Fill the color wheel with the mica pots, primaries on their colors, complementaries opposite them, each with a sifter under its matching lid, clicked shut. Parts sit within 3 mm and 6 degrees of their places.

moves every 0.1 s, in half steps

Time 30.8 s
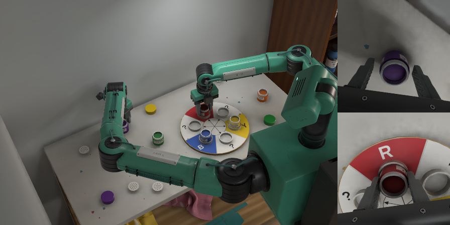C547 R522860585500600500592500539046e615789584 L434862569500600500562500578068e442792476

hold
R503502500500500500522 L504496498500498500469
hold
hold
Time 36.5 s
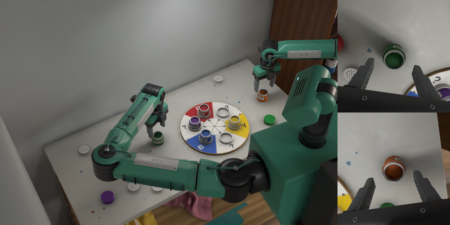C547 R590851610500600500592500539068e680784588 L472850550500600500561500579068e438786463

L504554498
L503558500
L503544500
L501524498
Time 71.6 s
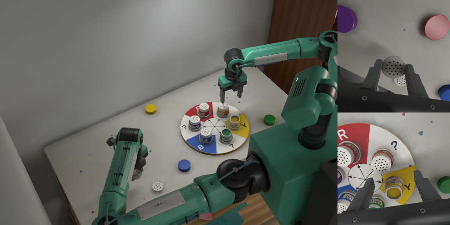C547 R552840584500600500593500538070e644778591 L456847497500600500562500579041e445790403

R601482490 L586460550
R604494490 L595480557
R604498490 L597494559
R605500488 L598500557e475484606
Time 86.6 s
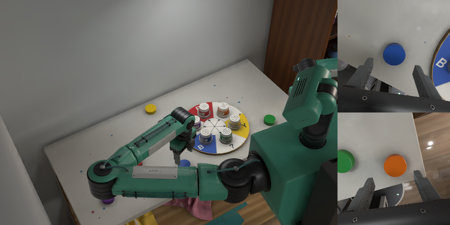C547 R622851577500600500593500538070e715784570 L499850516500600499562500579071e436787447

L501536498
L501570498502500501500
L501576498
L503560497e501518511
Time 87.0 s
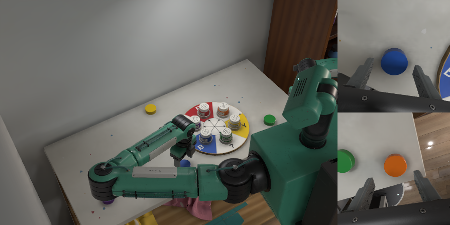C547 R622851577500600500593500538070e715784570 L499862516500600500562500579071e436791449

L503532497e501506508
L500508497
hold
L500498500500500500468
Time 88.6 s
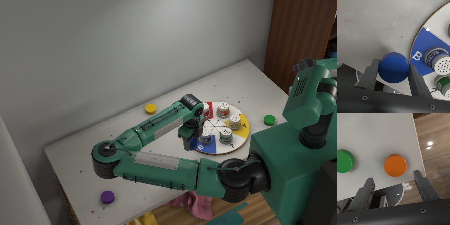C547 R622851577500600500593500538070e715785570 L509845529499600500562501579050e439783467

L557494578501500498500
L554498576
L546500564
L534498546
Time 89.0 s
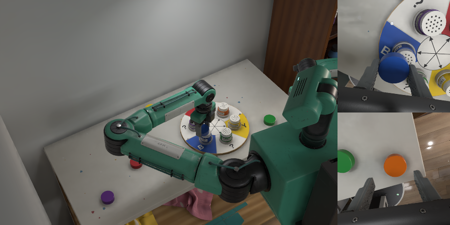C547 R622851577500600500593500538070e715785570 L520844545500600499562501579050e447782488

L519498524
hold
hold
hold
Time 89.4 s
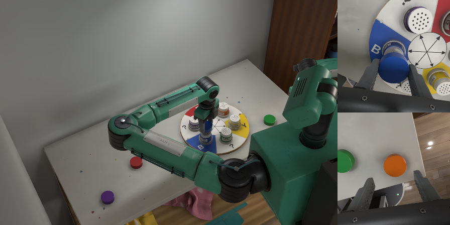C547 R622851577500600500593500538070e715785570 L523844548500600500562500579050e448782492

L496518499
L496536499
L497538500e500514503
L498532499
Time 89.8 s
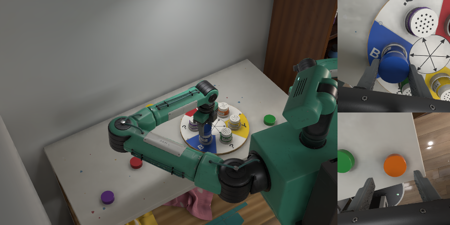C547 R622851577500600500593500538070e715785570 L522850548500600500562500579050e448785492

L500526497
L500524497
L500524497
L498520499
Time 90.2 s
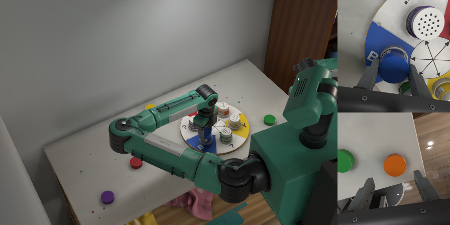C547 R622851577500600500593500538070e715785570 L522854548500600500562500579050e448787492

L498522499
L498518499
L498506499
L500496497
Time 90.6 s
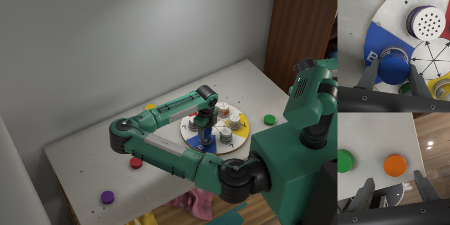C547 R622851577500600500593500538070e715785570 L522855548500600500562500579050e449788492

hold
L500496497
hold
hold
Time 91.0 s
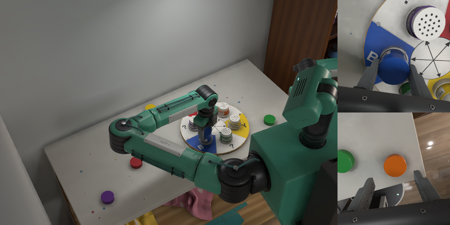C547 R622851577500600500593500538070e715785570 L522855548500600500562500579050e448788492

L500496497500500500520
hold
hold
hold
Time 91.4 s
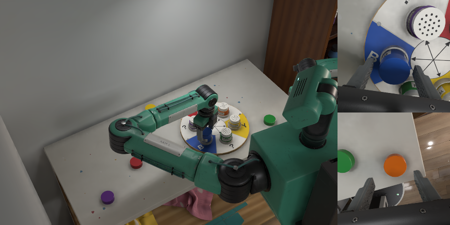C547 R622851577500600500593500538070e715785570 L522855548500600500562500579070e448787492

hold
L498480499
L498450499
L485428487
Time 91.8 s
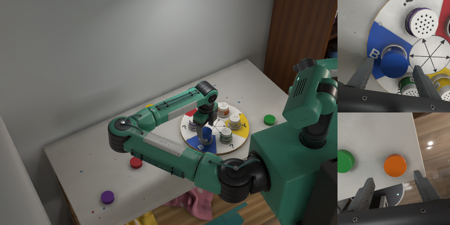C547 R622851577500600500593500538070e715785570 L522848548500600500562500579070e448785491

L463420470e481460454
L440434453e468466422
L422462441
L413484436
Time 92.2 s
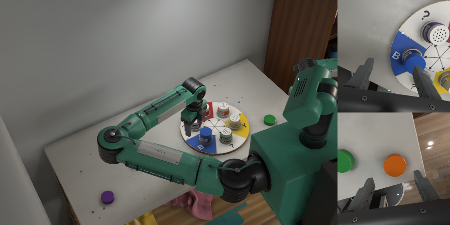C547 R622851577500600500593500538070e715785570 L508836538500600500562500579070e442779476

L410494434
L410498434
L411498435
L411498435e494510384
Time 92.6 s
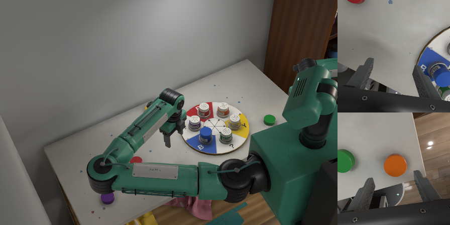C547 R622851577500600500593500538070e715785570 L488836525501600500562499579070e437783450

L411500435e502508388
L411500435
L411500435
L411498435
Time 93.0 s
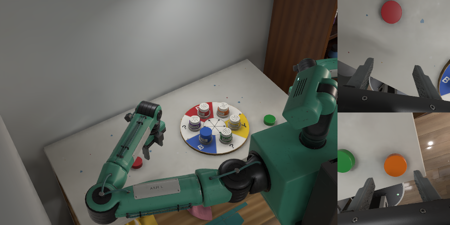C547 R622851577500600500593500538070e715785570 L468836511501600500562499579070e438786425

L412498433
L412500433
L414504435
L413512436
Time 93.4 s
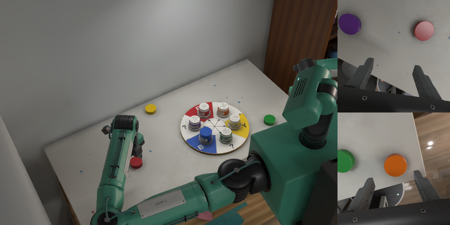C547 R622851577500600500593500538070e715785570 L449837498501600500562499579070e444789406

L414522437
L419534438e528512450
L422542441500500503500e524514458
L431544449
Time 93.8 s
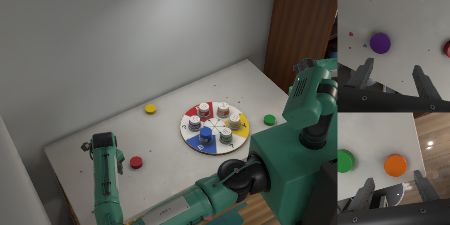C547 R622851577500600500593500538070e715785570 L431845486500600500562500579070e450791395

L446540458
L469526475
L489508488
hold
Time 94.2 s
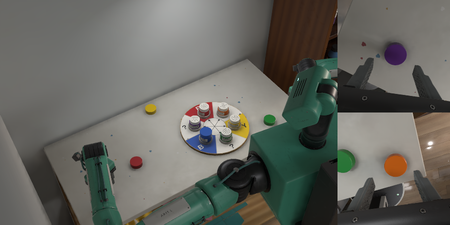C547 R622851577500600500593500538070e715785570 L425850481500600500562500579070e452791391

hold
L503498500
hold
L503498500
L504498501
hold
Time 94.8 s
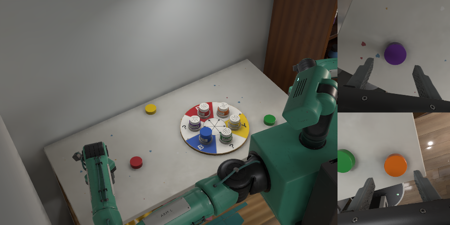C547 R622851577500600500593500538070e715785570 L425850481500600500562500579070e451791391

hold
L503504500
L503534503
L503566503
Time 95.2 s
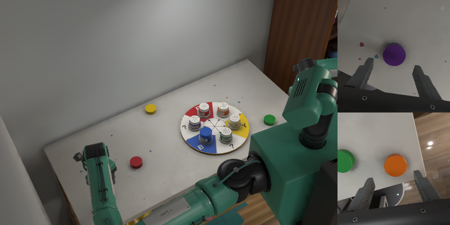C547 R622851577500600500593500538070e715785570 L425853482500600500562500578070e451791392

L502572501
L501558498
L501532498
hold
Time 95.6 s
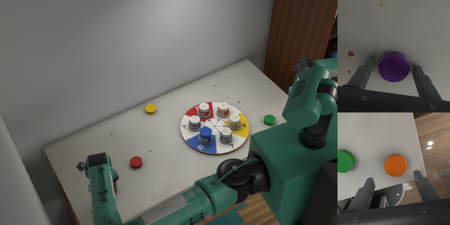C547 R622851577500600500593500538070e715785570 L425866482500600500562500578070e450790394

hold
L501496498500500500469
hold
hold
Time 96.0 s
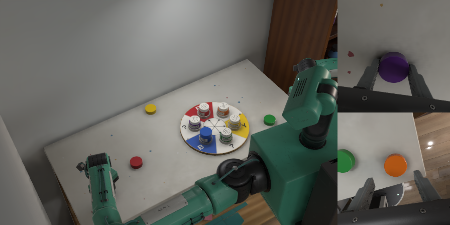C547 R622851577500600500593500538070e715785570 L425866482500600500562500579050e450790394

hold
L503492500
L503466500
L506436502e506508492
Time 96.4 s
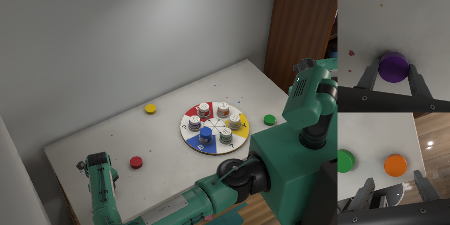C547 R622851577500600500593500538070e715785570 L425863482500600500562500578050e450790393

L517416514
L534410531
L553430552
L569456570
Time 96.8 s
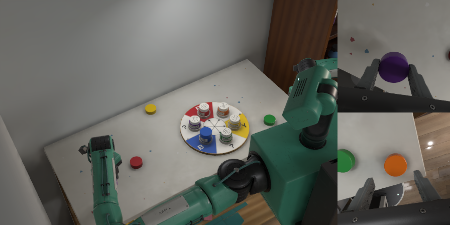C547 R622851577500600500593500538070e715785570 L432846488500600500562500579050e449790396

L579478577
L580492579
L580498579
L582500580
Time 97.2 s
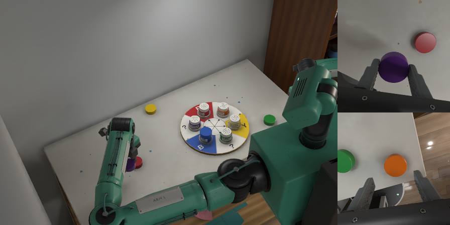C547 R622851577500600500593500538070e715785570 L449844505500600499562501579050e442788412

L582498580
Re497500500 L580498579e477484600
L580498579e484480608
L580498579
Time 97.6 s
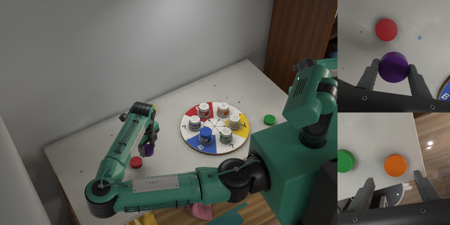C547 R622851577500600500593500538070e715785570 L466844522500600500562501579050e437785434

L580498579
L580498579
L582498577
L582498577e515490614
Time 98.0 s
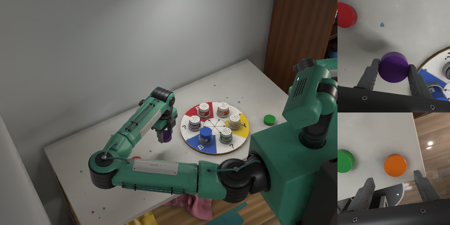C547 R622851577500600500593500538070e715785570 L484844539499600500562501579050e437784458

L580498579501500498500e526488617
L579498577e531492611
L579498577e538494609
L577496576
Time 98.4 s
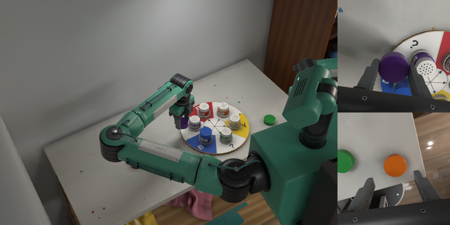C547 R622851577500600500593500538070e715785570 L499844554500600499562501579050e444782482

L567498563
L552500547
L527498524
L508498506
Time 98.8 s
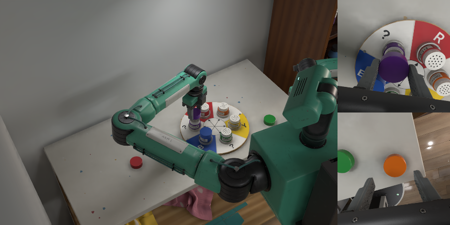C547 R622851577500600500593500538070e715785570 L512844567500600500562501579050e451782496

hold
hold
hold
hold
L498498496
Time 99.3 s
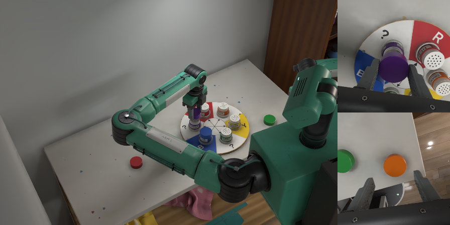C547 R622851577500600500593500538070e715785570 L512844567500600500562500579050e451782496

hold
L497498497
hold
hold
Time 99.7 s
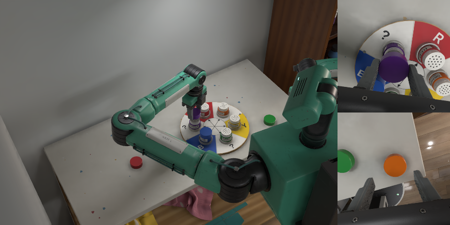C547 R622851577500600500593500538070e715785570 L512844567500600500562500579050e451782496

hold
R502518501 L501516498
R503540503 L501532498
R503556503 L501538498
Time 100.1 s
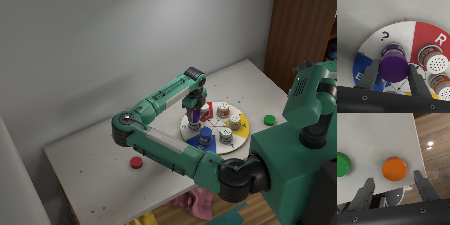C547 R622857578500600500593500538070e715787570 L512849567500600500562500579050e451784496

R502558501 L500534497
R500546500e492512506 L500528497
R500532497 L500522497
R500514497 L500520497
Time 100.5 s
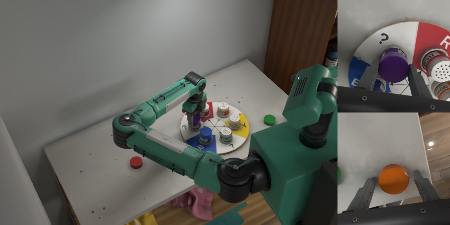C547 R623866578500600500593500538070e714790570 L512854567500600500562500579050e451787497

L500522497
hold
hold
L500512497
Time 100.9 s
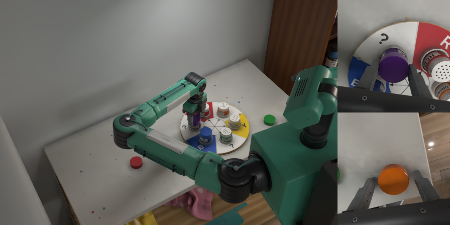C547 R623866578500600500592500538070e713790571 L512854567499600500562500579050e451787497

R498500499500498500469 L500502497
hold
L500500497
hold
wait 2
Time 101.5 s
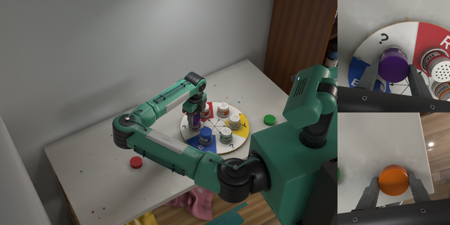C547 R623867578500600500592500539050e714791571 L512854567500600500562500579050e451787497

L500502497500500500520
Le503496505
hold
hold
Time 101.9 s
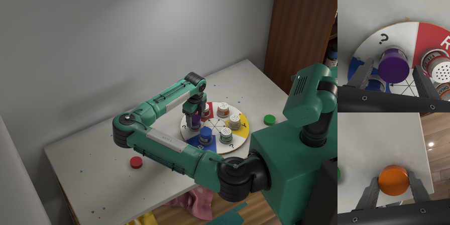C547 R623867578500600500592500539050e714790571 L512854567500600500562500579070e451786497

R501484498 L498482496
R501452498 L497450495
R490426497 L478434482
R472412500 L451438459
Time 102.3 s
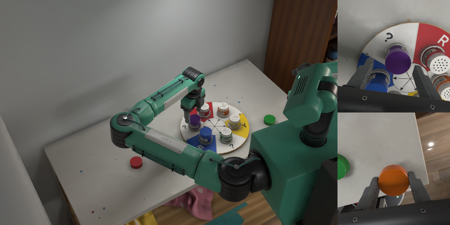C547 R621856578499600500592501539050e714787570 L509845565499600500562500579070e450783494

R445420501 L425456443
R419442504 L414478435e463492410
R401466507e402480557 L411492432e466494402
R396484507e394482553 L414498432
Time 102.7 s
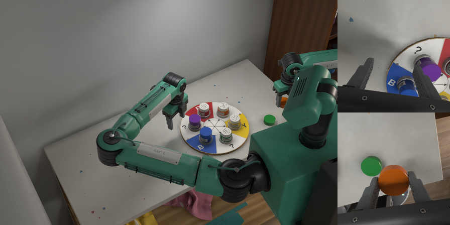C547 R603845580500600500592500539050e699782580 L490840551500600500562500579070e441781474

R396494507e392492546 L414498432
R397498506e389498538 L415502430
R396500507e389498531 L414508432
R394498509 L414512432
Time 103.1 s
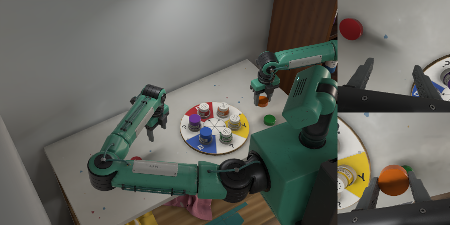C547 R580845582500600500592500539050e676780588 L471842537500600500562500579070e437783453

R396498507 L415520433
R397498506 L417530434
R398498507 L428532443
R397500509 L443530453
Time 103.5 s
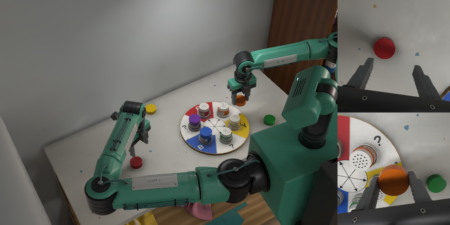C547 R557845583500600500592500539050e653781591 L454848525501600500562500579070e437787434

R407500509 L464520471
R425498506 L485508487
R452498505502502501500
R482498503 L506496499
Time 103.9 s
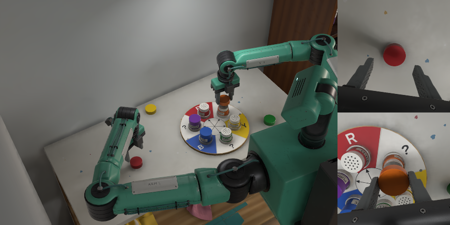C547 R542845585500600500593500538050e636782590 L450851522500600500562500579070e437788429

R500498500 L506496499
hold
hold
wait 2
R506498499 L506498499
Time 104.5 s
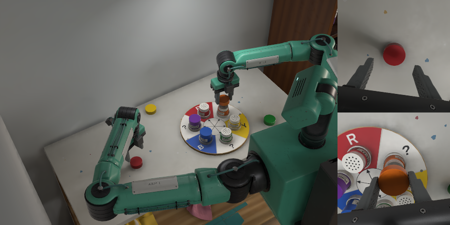C547 R542845585500600500593500538050e636782590 L450850522500600500562500579070e437788429

hold
hold
hold
R500516500 L501518498
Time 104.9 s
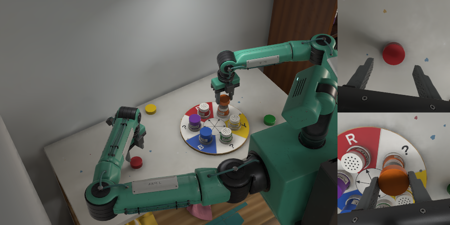C547 R543845585500600500593500538050e636782590 L451850522500600500562500579070e437788429

R500534500 L501540498
R500540500 L502556501
R503534500e493510499 L503558500
R503526500e496508499 L501546498e497502513
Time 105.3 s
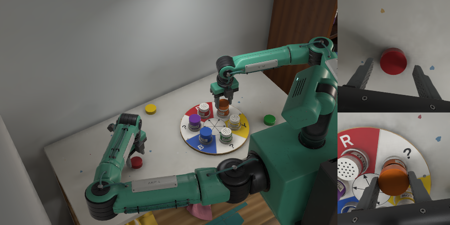C547 R542852585500600500593500538050e636785590 L451862522500600500562500579070e437790431

R504522498 L501530498
R504520498 L501514498
R503520500
R503522500
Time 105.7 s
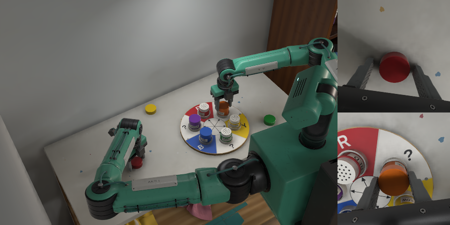C547 R542855585500600501593500538050e636786590 L451866522500600500562500579070e437789432

R503518500
R503508500
R503500500 L502498501499500502469
R503498500
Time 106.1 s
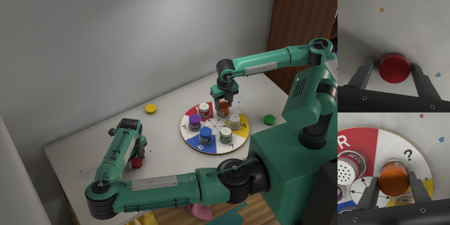C547 R542855585500600500593500538050e635786590 L451866522500600500562500579058e437790432

hold
hold
hold
hold
R504498498500500500520
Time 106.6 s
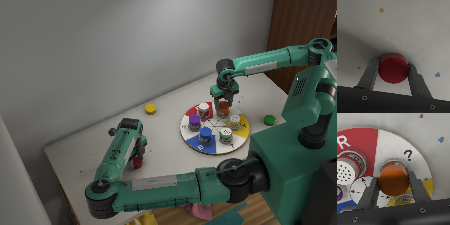C547 R542855585500600500592500538050e635786590 L451866522500600500562500579050e437790432

hold
hold
R501498498
R503482500 L503480500
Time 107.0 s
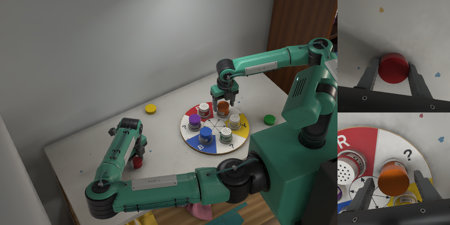C547 R543855585500600500593500538070e636786590 L451866522500600500562500579050e437790432

R507452498 L503450500
R528434492 L512424507
R561436485 L526410519
R588454481 L548418537500500500500
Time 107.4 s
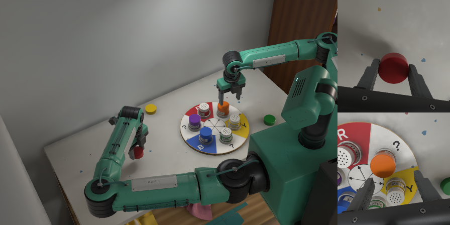C547 R551843583500600500593500538070e642780591 L454850525500600500562500579050e437787432

R603476478 L567442557
R609496478 L578468569e496482590
R609508478 L583488573e502482602
R608520475 L584496574
